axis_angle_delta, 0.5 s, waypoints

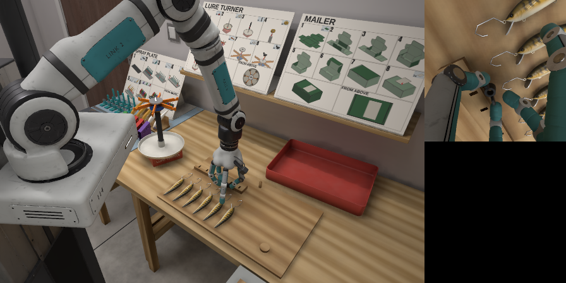R 408 318 868, -6 -7 -100, -92 39 3, 32, tips 0 -25 146, 89 -29 145, 11 15 143, -15 23 146, -89 -29 145. Base. Camera 420 -452 1561, -6 83 -56, 100 7 -1

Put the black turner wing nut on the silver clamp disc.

position: 0.3 2.9 0.0; rotation: 0.03 0.05 -1.00 19.5; gripper: 1.7; thumb: 0.0 0.6 -0.2; index: 0.0 0.0 0.0; middle: 0.1 0.1 0.0; ring: 0.3 -0.9 -0.3; little: 0.0 0.0 0.0
base: 0.0 0.0 0.0
